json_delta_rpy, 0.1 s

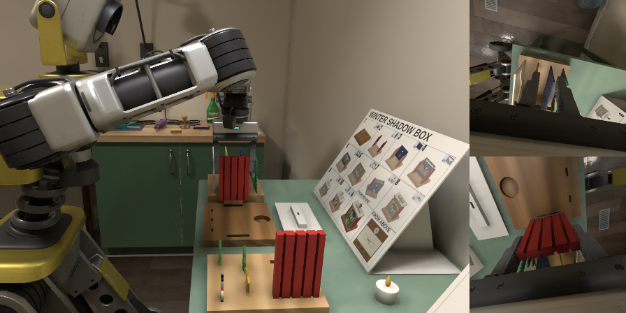R 386 119 129, 0 0 -100, -100 7 0, 77. L 415 362 191, 0 1 -100, 100 -7 0, 26. Base. Camera 260 -723 409, 14 95 -29, 99 -14 2

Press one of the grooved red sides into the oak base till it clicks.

{"right": {"position": {"x": 0.1, "y": 0.0, "z": -2.5}, "grip": 0.61}}
